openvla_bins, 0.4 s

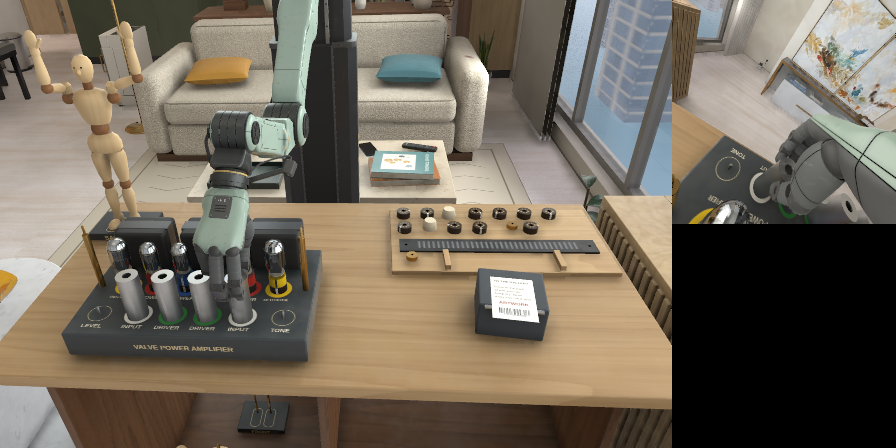R -170 103 906, 2 87 50, -16 50 -85, 28, tips 19 32 148, 30 78 149, 8 79 149, -14 52 68. Base. Camera 703, -4 -84 -53

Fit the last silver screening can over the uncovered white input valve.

127 112 118 128 128 128 28 128 128 128 128 128 128 128 128 128 128 128 128 128 128 128
